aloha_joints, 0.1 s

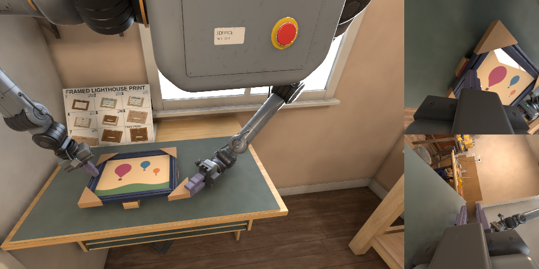R joints 35 13 -125 75 -1 44 -68, 37 113 63, -60 80 -3, 0 4 100, 21. L joints -44 99 -35 112 1 0 120, 176 457 79, 16 -27 -95, 33 -89 31, 0. Torso joints 705. Base. Camera -423 144 598, 82 -14 -55, -18 -98 -2
[-0.760, 1.734, -0.614, 1.948, 0.013, -0.006, 2.094, 0.00, 0.610, 0.230, -2.183, 1.315, -0.010, 0.768, -1.186, 0.23, 0.705, 0.000, 0.000, 0.000]

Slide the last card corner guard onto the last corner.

[-0.761, 1.711, -0.597, 1.935, -0.009, -0.007, 2.084, 0.02, 0.600, 0.206, -2.163, 1.280, -0.007, 0.792, -1.176, 0.17, 0.705, 0.000, 0.000, 0.000]
